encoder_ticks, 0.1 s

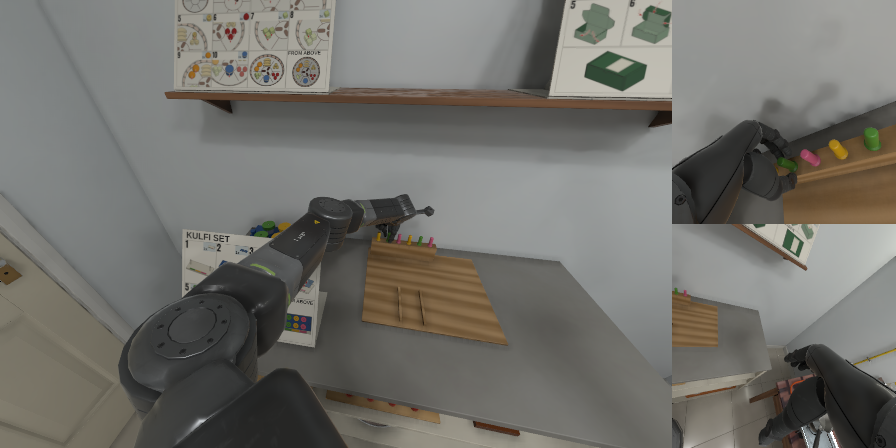R joints 126 50 -63 103 96 -116 55, 352 -234 587, 0 0 -100, 100 0 0, 96, tips 15 -12 123, 21 106 124, 4 106 125, -13 107 122, -28 104 102. L joints 79 34 -96 38 58 -59 73, 653 470 101, 0 0 -100, -57 -82 0, 24, tips 15 -27 125, 24 -66 126, 6 -66 125, -10 -40 66, -21 -40 59. Torso joints 392. Base. Head 50 35. Camera 49 68 661, 52 63 -58, 77 -64 0
3481,2612,1332,3224,3141,733,2675,96,15,-12,123,21,106,124,4,106,125,-13,107,122,-28,104,102,2944,2435,951,2475,2705,1373,2882,24,15,-27,125,24,-66,126,6,-66,125,-10,-40,66,-21,-40,59,392,0,0,2048,2621,2452

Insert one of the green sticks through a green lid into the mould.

3481,2612,1332,3224,3140,733,2675,96,15,-12,123,21,106,124,4,106,125,-13,107,122,-28,104,102,2944,2435,951,2476,2704,1374,2884,19,15,-31,125,24,-63,126,6,-63,125,-10,-40,65,-22,-39,58,392,0,0,2048,2621,2451
